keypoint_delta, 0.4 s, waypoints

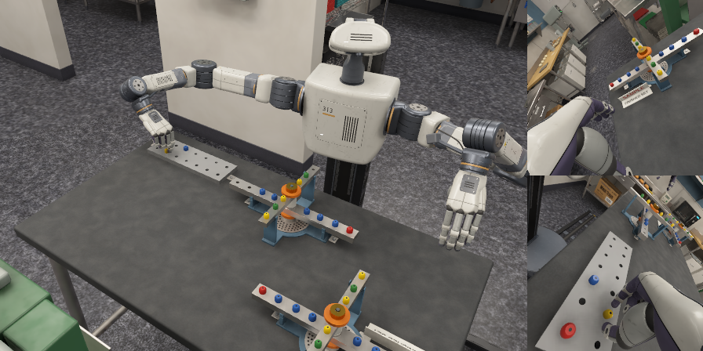R -326 933 1360, 1 100 -1, 79 -2 -61, 14, tips 15 26 124, 15 67 126, 7 43 74, -10 41 66, -22 39 59. L 441 759 797, 0 100 0, 41 0 91, 96, tips 15 12 123, 21 -106 124, 4 -106 125, -13 -107 122, -28 -104 102. Base. Camera 971, 1 61 79, 100 -2 0

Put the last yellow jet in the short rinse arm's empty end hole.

R503508499509500493490501508t500506500i501490500m500500500r500500499l500500500 L500500500 B500500500
